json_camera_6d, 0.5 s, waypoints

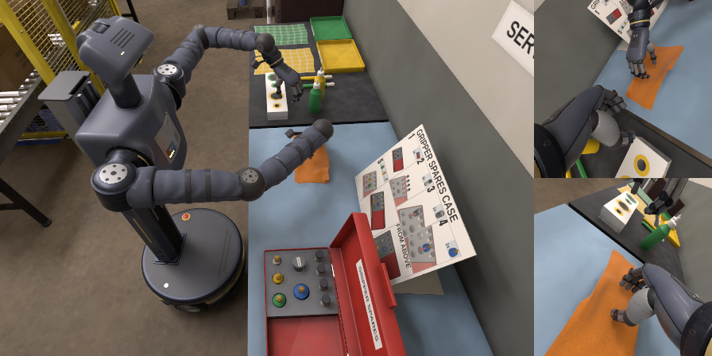R 168 -111 1164, 4 62 78, 1 -78 62, 48, tips 15 15 125, 21 78 125, 4 78 126, -13 79 121, -28 81 110. L 83 -323 1203, 4 63 78, -85 -39 36, 48, tips 15 -15 124, 21 -78 125, 4 -78 125, -13 -79 122, -28 -81 109. Base. Camera 880, -4 -63 -78
{"right": {"position": [0.168, -0.111, 1.164], "rotation": [-0.999, 0.019, 0.033, 0.005, -0.783, 0.622], "gripper": 0.048, "thumb": [0.015, 0.015, 0.125], "index": [0.021, 0.078, 0.125], "middle": [0.004, 0.078, 0.126], "ring": [-0.013, 0.079, 0.121], "little": [-0.028, 0.081, 0.110]}, "left": {"position": [0.083, -0.323, 1.203], "rotation": [-0.528, 0.675, -0.516, -0.848, -0.389, 0.360], "gripper": 0.048, "thumb": [0.015, -0.015, 0.124], "index": [0.021, -0.078, 0.125], "middle": [0.004, -0.078, 0.125], "ring": [-0.013, -0.079, 0.122], "little": [-0.028, -0.081, 0.109]}, "base": [0.000, 0.000, 0.000]}

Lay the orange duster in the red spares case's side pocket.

{"right": {"position": [0.174, -0.095, 1.184], "rotation": [-0.999, 0.021, 0.036, 0.006, -0.778, 0.628], "gripper": 0.048, "thumb": [0.015, 0.015, 0.124], "index": [0.021, 0.078, 0.125], "middle": [0.004, 0.078, 0.125], "ring": [-0.013, 0.079, 0.121], "little": [-0.028, 0.081, 0.110]}, "left": {"position": [0.083, -0.323, 1.203], "rotation": [-0.528, 0.675, -0.516, -0.848, -0.389, 0.360], "gripper": 0.048, "thumb": [0.015, -0.015, 0.124], "index": [0.021, -0.078, 0.125], "middle": [0.004, -0.078, 0.125], "ring": [-0.013, -0.078, 0.122], "little": [-0.028, -0.081, 0.109]}, "base": [0.000, 0.000, 0.000]}
